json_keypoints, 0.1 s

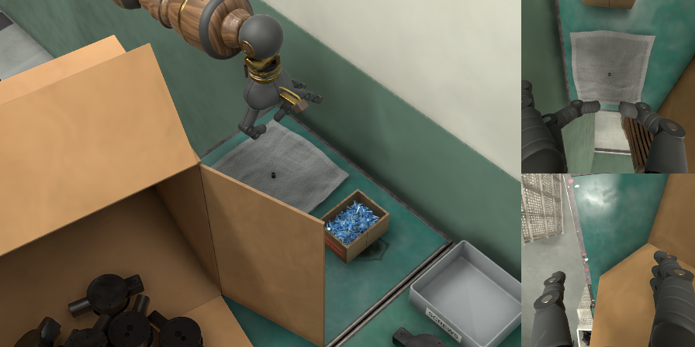R 661 -452 944, 0 0 -100, 0 100 0, 126, tips 0 -75 145, 23 74 147, 0 74 147, -23 74 147. L 626 382 920, 0 3 -100, 0 -100 -3, 24, tips 0 23 128, 23 -102 129, 0 -18 129, -23 -102 129. Camera 1477 -308 2166, -49 38 -79, 66 75 -6
{"right": {"points": [661.0, -452.3, 1063.5, 660.9, -525.4, 943.5, 660.9, -379.3, 943.5], "thumb": [0.0, -75.3, 145.1], "index": [23.0, 73.6, 146.7], "middle": [0.0, 73.6, 146.7], "ring": [-23.0, 73.6, 146.7]}, "left": {"points": [625.7, 377.8, 1039.8, 626.0, 360.0, 919.1, 626.0, 403.6, 920.6], "thumb": [0.0, 23.3, 128.4], "index": [23.0, -102.4, 128.9], "middle": [0.0, -17.9, 129.0], "ring": [-23.0, -102.4, 128.9]}}

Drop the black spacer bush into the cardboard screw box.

{"right": {"points": [661.3, -452.3, 1040.0, 661.3, -525.4, 920.0, 661.2, -379.3, 920.0]}, "left": {"points": [625.2, 378.5, 1016.3, 625.6, 366.6, 895.8, 625.6, 398.2, 896.9], "thumb": [0.0, 17.3, 125.4], "index": [23.0, -98.4, 132.9], "middle": [0.0, -7.9, 125.0], "ring": [-23.0, -98.4, 132.9]}}
